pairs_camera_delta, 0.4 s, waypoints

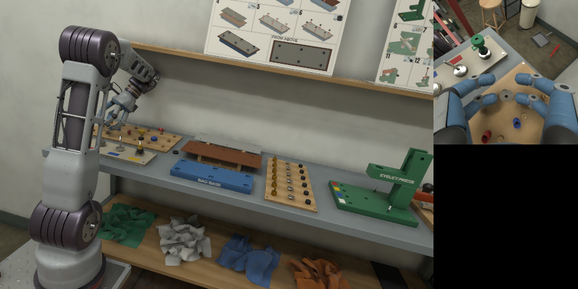R -416 -71 956, -60 79 -16, -63 -33 70, 29, tips 18 -23 131, 18 22 131, -18 23 130, -18 -23 130. Base. Camera 379, 15 -92 -36

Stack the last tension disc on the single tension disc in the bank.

position x=-2 y=+15 z=+6 rotation rx=-0.1 ry=+0.0 rz=-0.2 grip=-1 index index_x=+0 index_y=+0 index_z=+0 middle middle_x=+0 middle_y=+0 middle_z=-1 ring ring_x=+0 ring_y=+0 ring_z=+0 | base forward=+0 left=+0 turn_left=+0.0
